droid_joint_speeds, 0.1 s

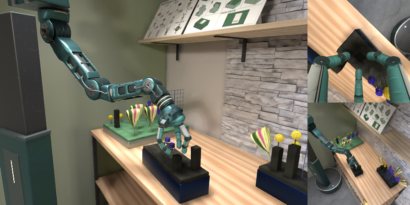R joints 88 39 65 -14 -54 -155, 86 -617 171, 4 -20 -98, 31 93 -18, 47, tips 0 -32 152, 27 15 152, -29 17 153. Torso joints 826. Base. Camera -569 -897 489, 85 49 -21, 50 -86 1

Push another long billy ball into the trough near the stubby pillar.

[-0.17, -0.13, 0.88, 0.02, -0.73, -0.10, 0.66, 0.000, 0.000, 0.000, 0.000, 0.000, 0.000, 0.000, 0.000, 0.000, 0.000, 0.000, 0.000, 0.00]
